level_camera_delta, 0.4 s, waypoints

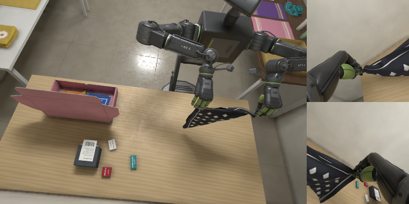R 290 691 312, -4 94 -34, -8 -35 -93, 0, tips 16 40 125, 22 52 126, 4 47 126, -12 47 122, -28 49 109. L 566 695 290, -3 94 -34, 8 34 94, 0, tips 16 -44 125, 20 -54 127, 4 -47 124, -13 -47 122, -27 -49 110. Base. Camera 1082, 9 90 42, 100 -10 0

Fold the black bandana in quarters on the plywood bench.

R496500500t500510497i499491497m501497498r500500500l500500500 L500500500500501500500t502479491i499516495m501503498r500500500l500499500 B500500500
